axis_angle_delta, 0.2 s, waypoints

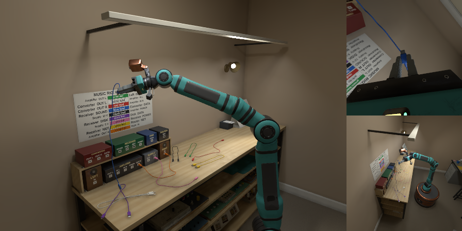R 729 380 600, 77 59 -24, -40 74 53, 15. Camera -100 1122 733, 55 -80 -24, -82 -57 -1

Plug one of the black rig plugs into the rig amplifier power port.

position: -0.5 -0.4 6.8; rotation: 0.85 0.50 0.17 4.7; gripper: 0.0
